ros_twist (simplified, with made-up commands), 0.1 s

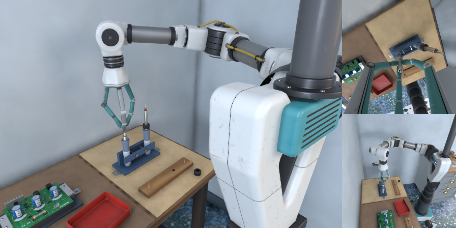R 531 43 181, -1 -4 -100, -72 -69 3, 8, tips 0 -8 199, 11 7 199, -8 5 199. Base. Camera -129 336 564, 72 -54 -44, -60 -80 1

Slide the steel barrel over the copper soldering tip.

twist: {linear: {x: -0.001, y: -0.004, z: -0.030}, angular: {x: 0.00, y: 0.00, z: 0.00}}
gripper: {position: 0.000}
thumb: {thumb_x: 0.000, thumb_y: -0.010, thumb_z: 0.004}
index: {index_x: 0.022, index_y: 0.006, index_z: 0.010}
middle: {middle_x: -0.020, middle_y: 0.009, middle_z: 0.005}
cmd_vel: {linear: {x: 0.000, y: 0.000}, angular: {z: 0.00}}
